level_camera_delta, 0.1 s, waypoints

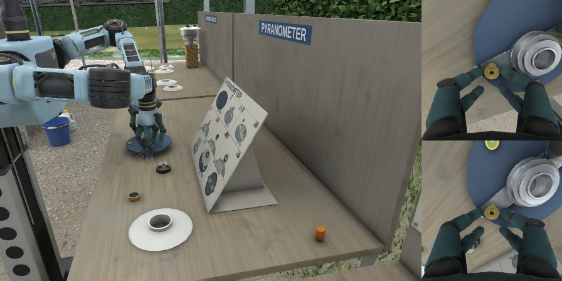R -225 446 987, 0 100 0, 51 0 86, 27, tips 18 -22 131, 19 22 131, -19 22 131, -19 -22 131. L -283 446 1127, 0 100 0, -29 0 -96, 29, tips 19 23 131, 19 -23 131, -19 -22 131, -19 22 131. Base. Camera 498, -1 41 91, 100 3 0

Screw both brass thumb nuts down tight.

R496502496506536507480t500506500i500493499m500494500r500506499 L500500500500500500500t500500500i500500500m500500500r500500500 B500500500
